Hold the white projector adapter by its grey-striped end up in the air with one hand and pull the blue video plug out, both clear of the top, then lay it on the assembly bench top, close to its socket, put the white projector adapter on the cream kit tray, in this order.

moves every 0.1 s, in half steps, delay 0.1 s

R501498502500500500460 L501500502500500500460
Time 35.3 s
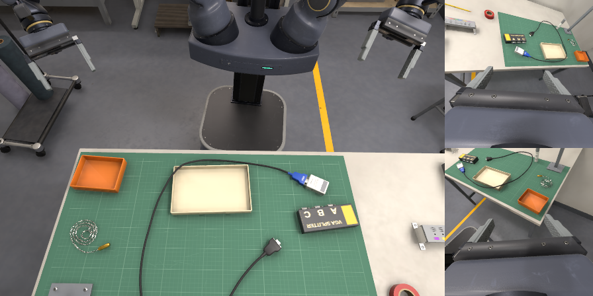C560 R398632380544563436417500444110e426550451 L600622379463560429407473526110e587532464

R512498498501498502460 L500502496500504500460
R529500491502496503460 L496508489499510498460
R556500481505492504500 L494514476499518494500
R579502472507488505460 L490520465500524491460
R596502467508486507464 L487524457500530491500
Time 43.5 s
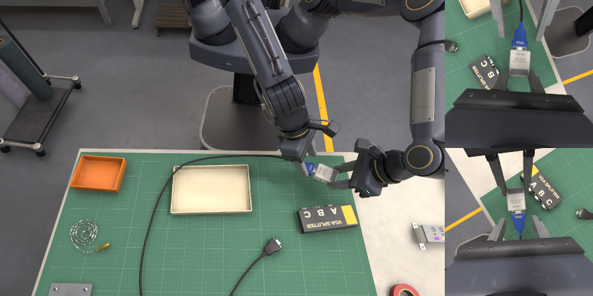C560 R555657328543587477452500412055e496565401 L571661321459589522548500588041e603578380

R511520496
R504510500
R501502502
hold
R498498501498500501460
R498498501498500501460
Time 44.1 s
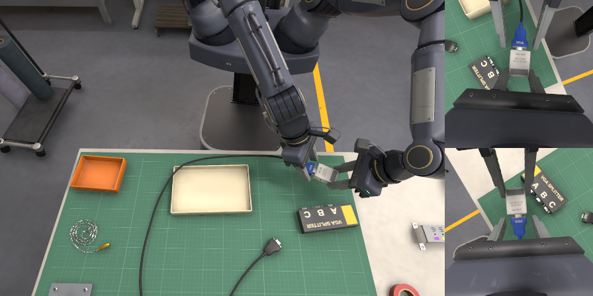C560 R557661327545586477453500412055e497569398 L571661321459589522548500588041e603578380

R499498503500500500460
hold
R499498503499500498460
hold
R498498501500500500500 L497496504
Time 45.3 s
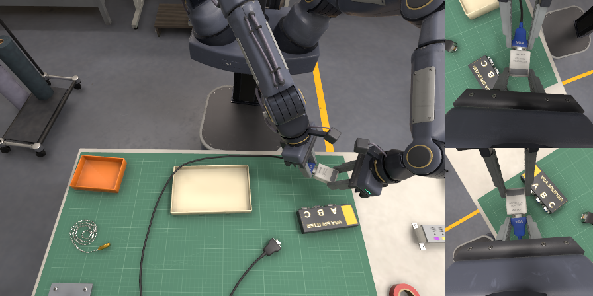C560 R557661327545586476453500412033e497569398 L571661321459589522547500588041e603578380

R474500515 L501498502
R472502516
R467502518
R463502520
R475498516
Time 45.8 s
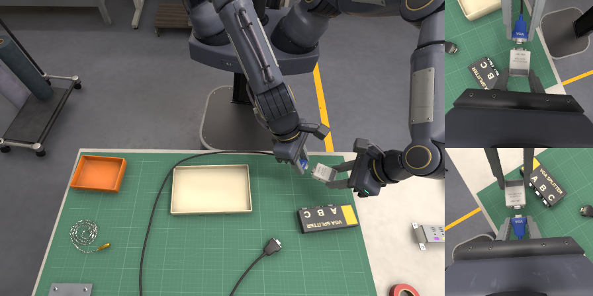C560 R552661329545586476453500412033e493566399 L571661321459588522548500588041e603578380

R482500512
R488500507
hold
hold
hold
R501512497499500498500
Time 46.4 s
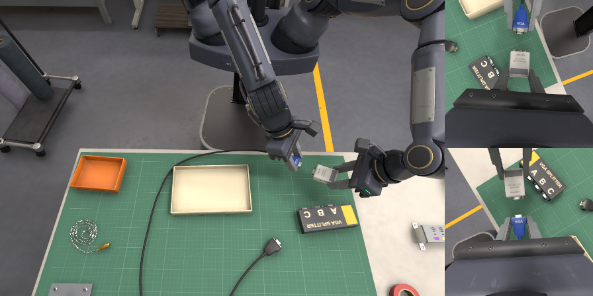C560 R549661331545586476453500412033e490564400 L571661321459588522548500588041e603578380

R503528489497502495500
R504546479496502493500
R503556473495502491500
R503554480496502493500
R500546491497502495500
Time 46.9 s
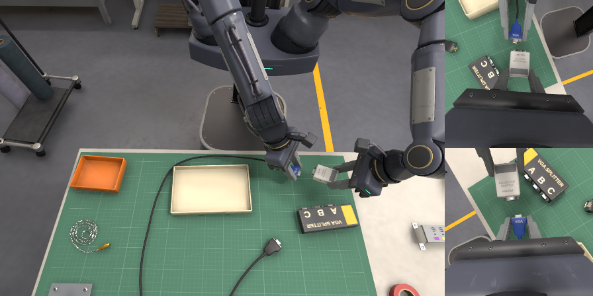C560 R550670327548584474452500412033e489572394 L571661321459588522548500588041e603578380

R500530500
R498520501
R498508501
hold
hold
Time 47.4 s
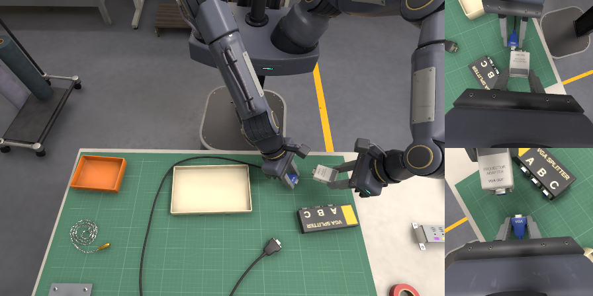C560 R550679326550582473451500413033e488578391 L571661321459588522548500588041e603578380

hold
R499498503500500500517
hold
hold
R498498501
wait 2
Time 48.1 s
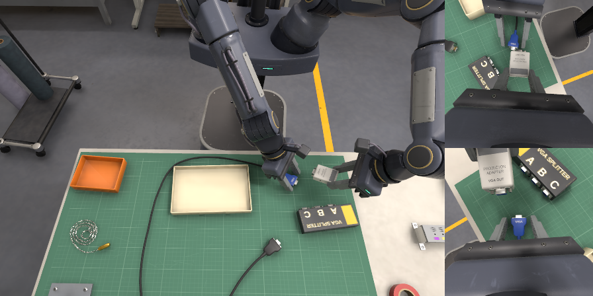C560 R550679325549582473451500413050e488578391 L571661321459588522548500588041e603578380

R496490505
R492474507
R483454511498500501500
R474436519499500503500
R461430533499502507500 L488496502500498500500
R448438551500504512500 L469496501501494502500
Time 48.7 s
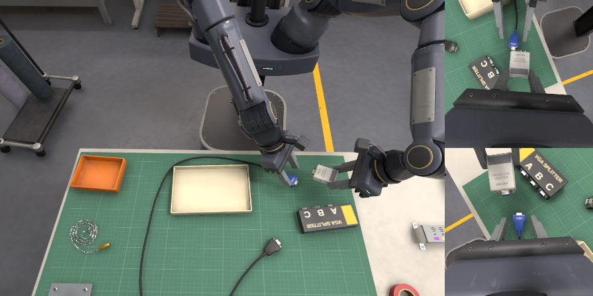C560 R547670328549583472451499413050e486571394 L571661321459588522548500588041e603578380

R441454567500506516500 L441498501500488504500
R437470576501506518500 L413498500501480506500
R434478580500506521500e506438565 L394496502502476508500
R431482582499508523500e513442568 L385496502501474511500
R434482580499508523500 L385498502501474511500
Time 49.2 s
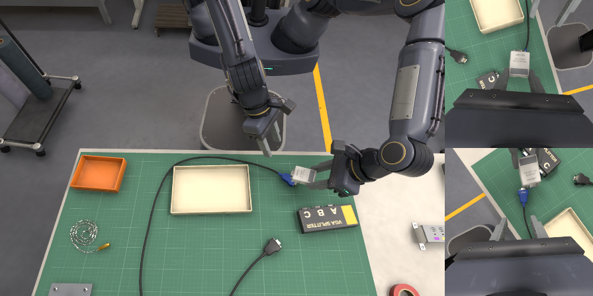C560 R532659345535588470448492415050e485551411 L553661320453586518535500593041e598576379

R434482580501508522500 L382498501501474511500
R440484570500506521500 L385502500501476511500
R449486560501506518500 L385506500501474511500
R461488549502504515500 L393510500503476510500
R471492534501502511500 L408512499502478508500
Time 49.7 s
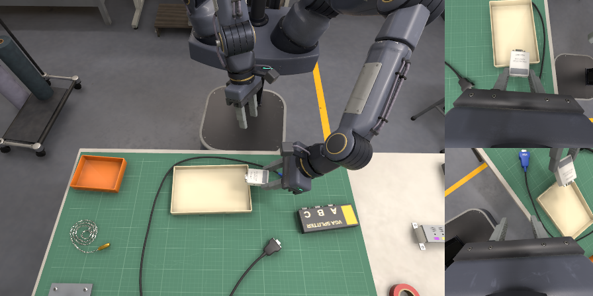C560 R516655363517593467444482419050e489539429 L523662320442581507513501599041e588575377

R484494520499502507500 L428514499501482506500e474518489
L450512500500488504500e483516491
R497498504 L471506502500494504500e490510494
hold
R499500503 L498500501
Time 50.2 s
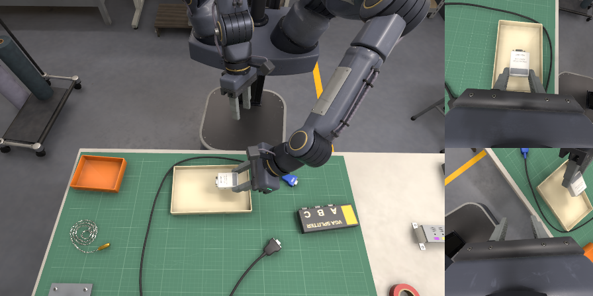C560 R512653368511594467444479420050e491537435 L506665320437578500499499600041e581578375

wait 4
R501500502
hold
hold
L499498503
hold
L499502503
L501516502
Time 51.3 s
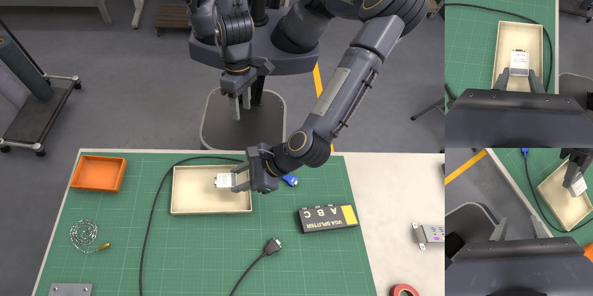C560 R512654368511594467444479420050e491537434 L506665320437578500499499600041e581578375

L502534503500498500500
L502550503
L502556503497498499500
L501544502
R501498502 L501528502
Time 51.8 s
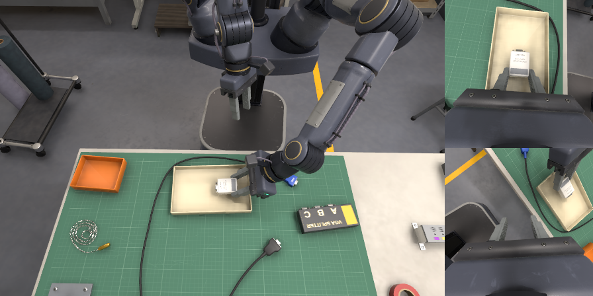C560 R512654368511594467444479420050e491537434 L506676320437578499498500600041e581584373

L501512502
hold
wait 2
L500498500500500500519
hold
hold
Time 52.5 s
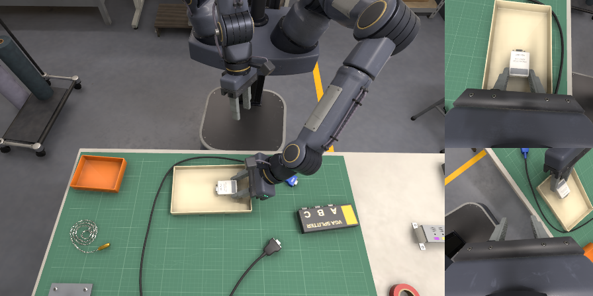C560 R513654368511594467444479420050e492537434 L506679320437578499498500600041e581586372

hold
hold
hold
hold
hold
L499490503
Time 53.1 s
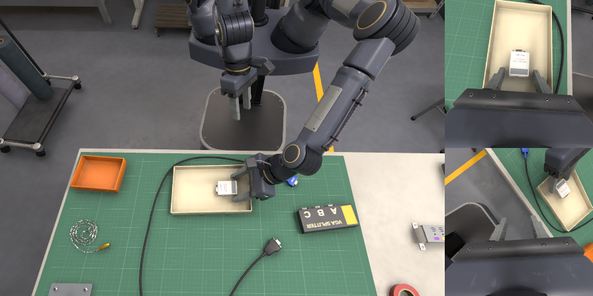C560 R513654368511594467444479420050e492537434 L506679320437578499498500600060e581586372

L499472503
L503454501498498497500
L509438500494494490500
L515440498488490482500
L521454497484488475500
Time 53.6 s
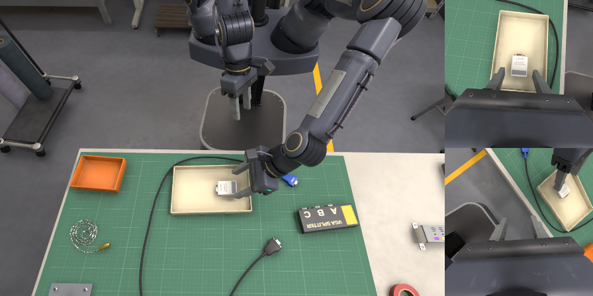C560 R513654368511594467444479420050e492537434 L508669320441581494495503600060e580579375

L526468497484486470500
L526470497484486470500
L527468494482486471500
L527470494482484471500
L524470498483486473500
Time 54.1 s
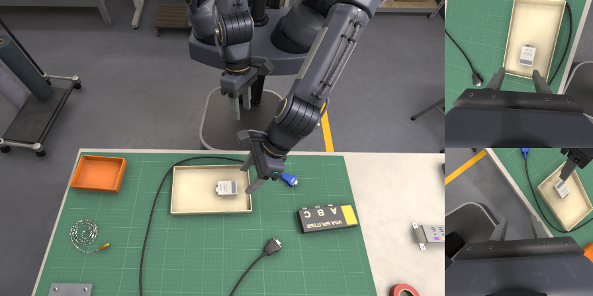C560 R512654368511594467444479420050e492537434 L515660318465590475486521597060e569561386

L521472500485488476500
L517478497488490482500
L513486499493494488500
L507492501496496493500
hold
